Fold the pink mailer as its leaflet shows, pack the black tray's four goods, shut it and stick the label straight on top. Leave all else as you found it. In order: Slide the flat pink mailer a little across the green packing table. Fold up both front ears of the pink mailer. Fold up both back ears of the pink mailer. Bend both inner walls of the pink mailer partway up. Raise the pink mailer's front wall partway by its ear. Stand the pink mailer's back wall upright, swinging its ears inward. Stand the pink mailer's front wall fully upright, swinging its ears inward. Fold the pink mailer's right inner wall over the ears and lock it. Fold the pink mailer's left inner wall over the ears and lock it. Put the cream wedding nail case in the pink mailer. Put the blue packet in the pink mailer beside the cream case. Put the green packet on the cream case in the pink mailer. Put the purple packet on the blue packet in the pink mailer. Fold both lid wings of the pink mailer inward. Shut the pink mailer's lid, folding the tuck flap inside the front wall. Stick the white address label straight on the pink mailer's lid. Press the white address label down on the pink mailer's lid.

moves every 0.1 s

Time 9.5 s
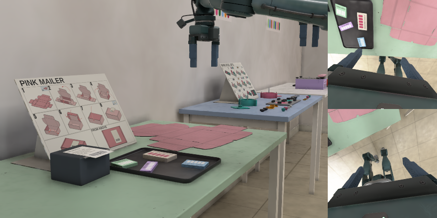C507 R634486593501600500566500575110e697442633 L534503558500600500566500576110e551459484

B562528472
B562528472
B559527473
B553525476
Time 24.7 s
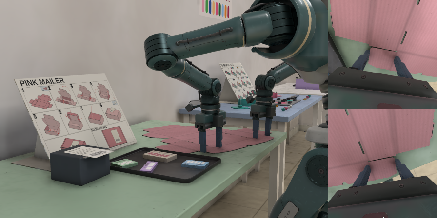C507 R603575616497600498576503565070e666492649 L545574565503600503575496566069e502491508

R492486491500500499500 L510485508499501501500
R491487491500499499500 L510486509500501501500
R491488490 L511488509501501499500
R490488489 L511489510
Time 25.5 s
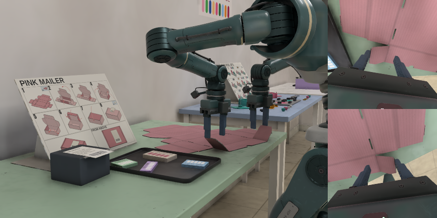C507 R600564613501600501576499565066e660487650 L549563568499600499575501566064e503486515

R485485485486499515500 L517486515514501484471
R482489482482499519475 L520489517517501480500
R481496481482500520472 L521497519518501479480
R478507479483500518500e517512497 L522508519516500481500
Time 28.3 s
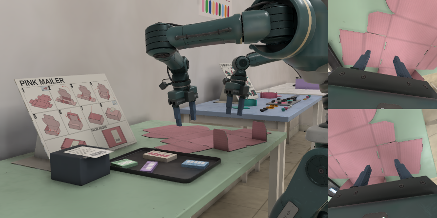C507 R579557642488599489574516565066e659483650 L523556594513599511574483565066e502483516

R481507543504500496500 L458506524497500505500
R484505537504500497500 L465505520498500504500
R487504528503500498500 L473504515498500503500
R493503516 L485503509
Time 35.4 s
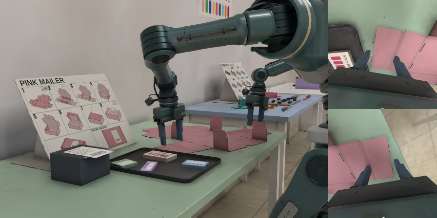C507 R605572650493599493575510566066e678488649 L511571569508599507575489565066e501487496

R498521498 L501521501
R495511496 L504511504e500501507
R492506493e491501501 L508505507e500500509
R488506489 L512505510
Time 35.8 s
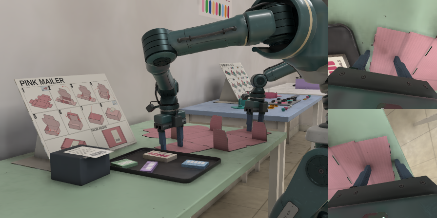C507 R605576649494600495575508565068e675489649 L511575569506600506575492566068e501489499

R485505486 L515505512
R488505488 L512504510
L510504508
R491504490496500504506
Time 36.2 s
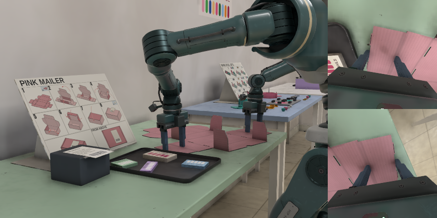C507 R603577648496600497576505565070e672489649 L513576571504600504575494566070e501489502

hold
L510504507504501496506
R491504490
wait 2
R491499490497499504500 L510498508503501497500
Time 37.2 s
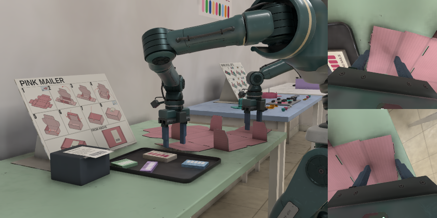C507 R603573647500600500576500565070e671488649 L513572571500600500575500567070e501488503

R488487488499500501500 L513487511501501499500
R487488487 L513488511
R487489487497499503500 L514489512
R486491486 L514491512
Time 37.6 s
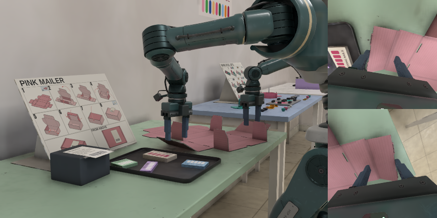C507 R601568646502600502576497565070e669486650 L515567572498600498575503567070e501485505

R486492486496499505490 L514492512504501495490
R485489485491499510500 L516490513508501491500
R483488483486499515475 L518487516514501485476
R482491483483499518500 L519490516517501482500
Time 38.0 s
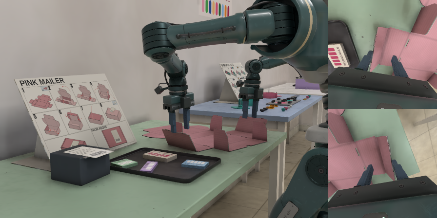C507 R596560642491599493575511565049e671484650 L519559576509599508574488566049e500484503

R481497482482499519480e519505497 L519496517517501480480
R481506482483500518500 L519505517516501481500
R484510484486500515515 L517509515513500484514
R498507497496500504500 L503506503503500496500e500501496
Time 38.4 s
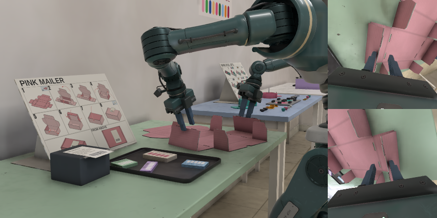C507 R590560636471593475570538561039e677487649 L526558582529592525570462561034e501488496

R511495511506500493515 L488496490493500507519
R522481519512500487500 L478481481489500514500
R525478517513500487480 L479479480489500514540
R518479492508500494500 L501482501499500504540
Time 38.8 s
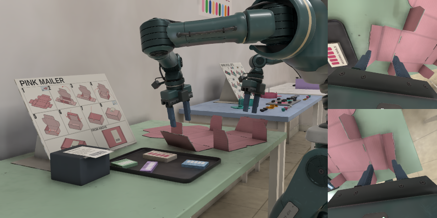C507 R598554642486598489574518565048e678482649 L519552576514598513574481564067e500482497

R510482463503500502500 L527488525509500496540
R506491446506501504500 L542498538510499502535e501503529
R504500444513502502500 L545507541506498514500
R503505448515502500500 L544512542503497521500
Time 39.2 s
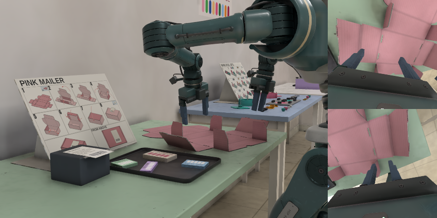C507 R600551620483598501574512566034e678481649 L535553591505597524575481563103e501483508

R503505453515502499500e457508505 L542516541502497523500
R503504462512501499500 L535526534502497521500
R502502472509501499500 L525537524502498515500
R501502483505501499500 L514543513501499508500e521524529
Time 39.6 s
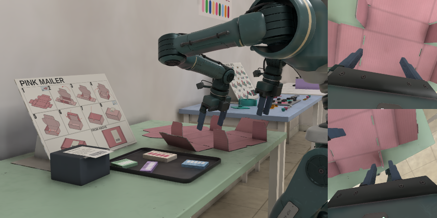C507 R601552607484597516575501566034e661485650 L548562603480595526575498566106e511489535

L505543505e513520513
L500535500
L500526499500500500500
L500514499
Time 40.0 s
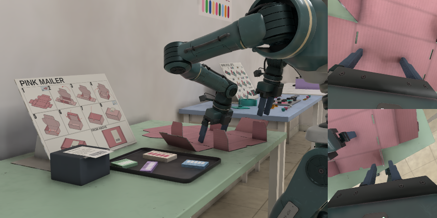C507 R601552605485597519576499566034e659486650 L549575604477594526575500566106e515496539

hold
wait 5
R499500502
hold
hold
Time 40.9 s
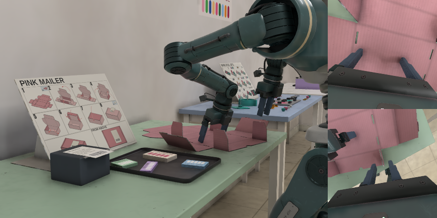C507 R601552605485597518575500566034e659486650 L549575604476593527575500566106e515496539

hold
R497510502
R495521503500500500490
R495528503
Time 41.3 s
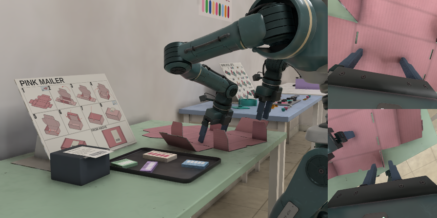C507 R600556606485597518575499566034e658488650 L549575604476593527575500566106e515496539

R497529503
R498525502
R499519501
R499511500e498503499
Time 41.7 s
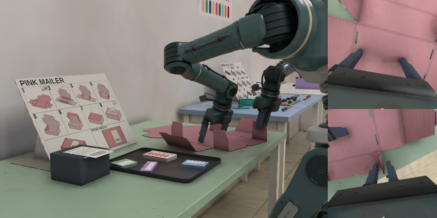C507 R599566606485597519575499566024e658494648 L549575604476593527575500566106e515496539

hold
hold
R500500501499500500476
hold
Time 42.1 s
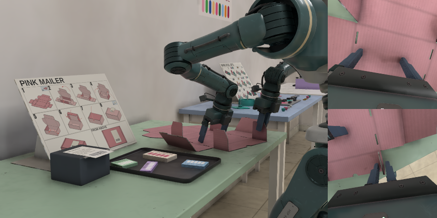C507 R600567606485597518575500566014e658494648 L549575604476593527575500566106e515496539

hold
hold
hold
hold
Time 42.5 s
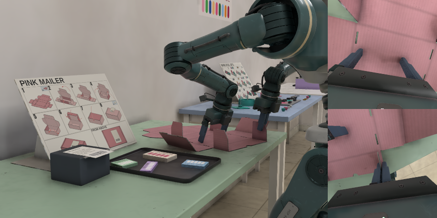C507 R600567606484597518575500566002e658494648 L549575604476593527575500566106e515496539

R495496506496500496500
R491492511492500492504
R488490515491501491500
R485490517490501491500
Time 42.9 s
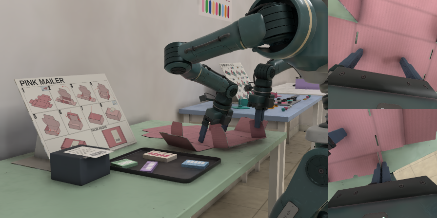C507 R598565609494600508575499566003e658490649 L549575605476593527575500567106e515496539

R483492518490501491500 L500514498
R482494519490501491500
R481498519490501491504
R480501519490501492500
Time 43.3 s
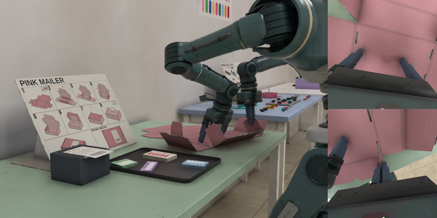C507 R593563615509599491575499566003e653488649 L549575605476593527574500567106e515496539

R480505519493501495500
R480509519497501498500
R481514518e487502497
R482517517501502501500
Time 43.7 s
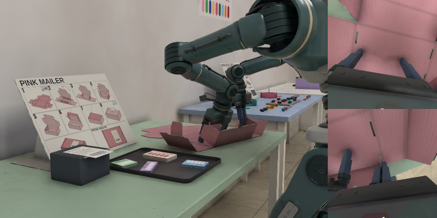C507 R586566623515597484575499567003e647490648 L549575605476593527574500567106e515496539

R485519514
R487519512
R491513508
R494507504501501502527
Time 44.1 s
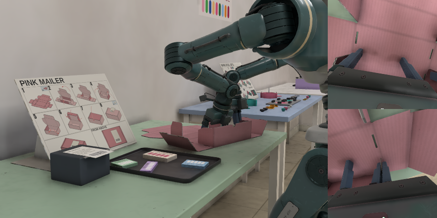C507 R583571626515598484575500566004e643492646 L549575605476593527574500567106e515496539

hold
hold
hold
hold
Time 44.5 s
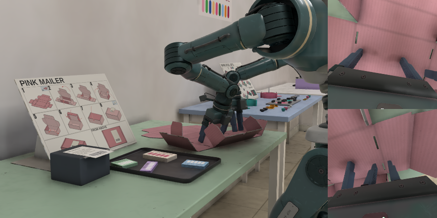C507 R582572626513598485575500566030e644493646 L549575605476593527574500567106e515496539

hold
R500498501500500499504
R501486499
R501471499
R496458505
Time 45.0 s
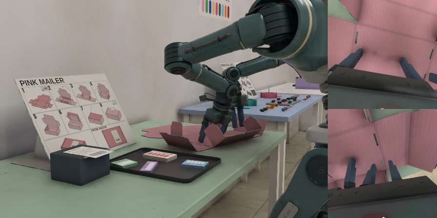C507 R582566626514598485575499566034e645490647 L549575605476593527574500567106e515496539

R488455514500500501500
R475468528
R464487540501500500500e470492492
R459497543501500500500e463497487
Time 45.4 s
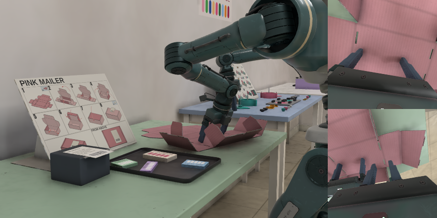C507 R576553634513598485576500565034e639484647 L549575605476593527574500567106e515496539

R462499541501500501500e463499485
R469501535e467502484
R475502528501500501500e471500485
R486502515e484500491
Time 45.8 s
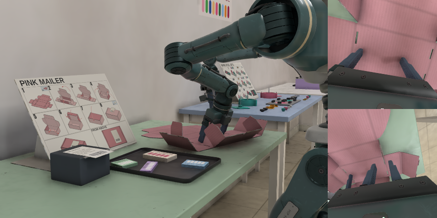C507 R562551650512598486576500565034e625484640 L549575605476593527574500567106e515496539

hold
R499502502
hold
hold
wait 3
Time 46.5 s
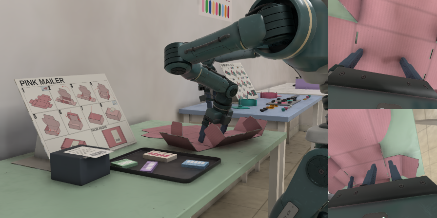C507 R560552652512598487576500565034e624484640 L549575605476593527574500567106e515496539

R499503501
hold
hold
hold
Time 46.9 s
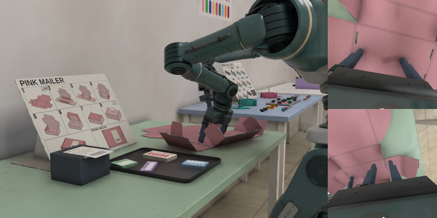C507 R560552652512598487576500565034e624484639 L549575605476593527574500567106e515496539

R498511502500499500500
R497521503500498500490
R498529502
R498529502
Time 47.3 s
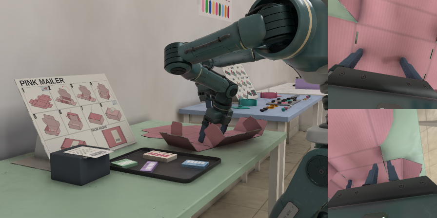C507 R559557653512598487574500567026e622488638 L549575605476593527574500567106e515496539

R499526501
R499520501
R499511501
R499505501
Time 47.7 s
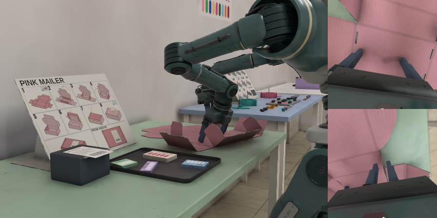C507 R559567653512598487574500567024e620492635 L549575605476593527574500567106e515496539

hold
R499501501500500500476
R499501501
hold
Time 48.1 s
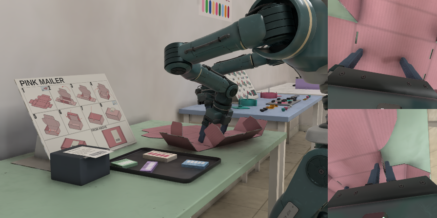C507 R559567653512598487574500567012e620492635 L549575605476593527574500567106e515496539

hold
hold
hold
hold
hold
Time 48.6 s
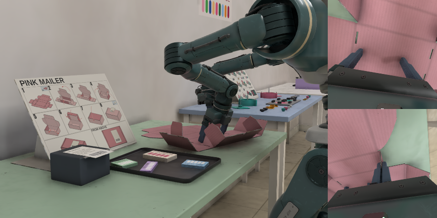C507 R559567653512598488574499567002e620492635 L549575605476593527574500567106e515496539

R501498499505500504500
R503495496510500509500
R506493494513500513500e541485526
R509492491515500515500
